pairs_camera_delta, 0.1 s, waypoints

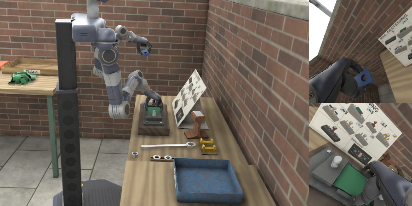R -2 38 1958, -3 94 34, 100 3 2, 55, tips 15 -1 125, 14 94 125, 6 45 63, -10 43 56, -22 42 51. L -66 -363 2256, 23 75 61, -93 35 -8, 38, tips 15 -19 124, 24 -72 126, 7 -72 125, -10 -43 56, -22 -42 51. Base. Camera 820, 5 -93 -36

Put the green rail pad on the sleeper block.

R: position x=+0 y=+0 z=-1 rotation rx=+0.0 ry=+0.0 rz=-0.1 grip=+9 thumb thumb_x=+1 thumb_y=-6 thumb_z=+0 index index_x=+1 index_y=+6 index_z=+0 middle middle_x=+0 middle_y=-1 middle_z=+6 ring ring_x=+0 ring_y=-1 ring_z=+4 little little_x=+0 little_y=-2 little_z=+5 | L: position x=+0 y=-1 z=-1 rotation rx=-0.3 ry=-0.1 rz=+0.2 grip=-14 thumb thumb_x=+4 thumb_y=-41 thumb_z=-15 index index_x=-3 index_y=+22 index_z=-7 middle middle_x=-1 middle_y=+21 middle_z=-9 ring ring_x=+0 ring_y=+0 ring_z=+0 little little_x=+1 little_y=+1 little_z=+1 | base forward=+0 left=+0 turn_left=+0.0
